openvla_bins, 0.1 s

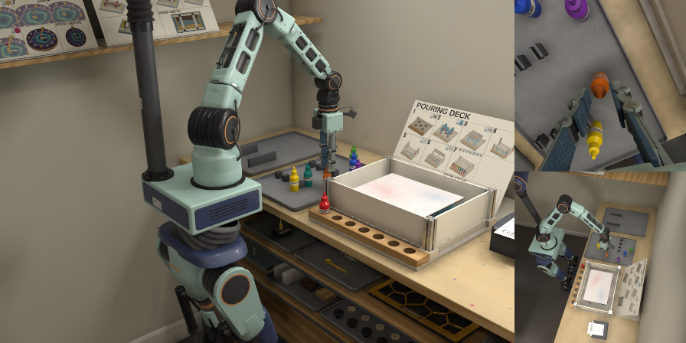R 235 -27 1911, 4 93 37, 37 33 -87, 32. Base. Camera 1647, -4 -93 -37

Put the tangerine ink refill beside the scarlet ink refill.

128 129 129 128 128 128 59 128 128 128
